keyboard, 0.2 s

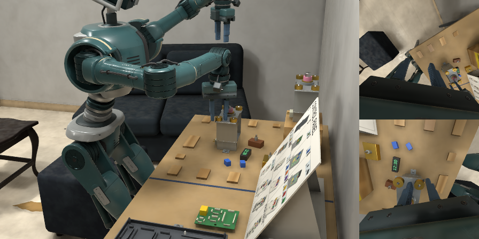R 122 511 1316, 0 100 0, -100 0 -7, 33. L 166 309 1688, -1 100 1, 47 1 -88, 49. Base. Camera 649, -1 37 93, 100 3 0

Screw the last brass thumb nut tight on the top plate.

R> q24
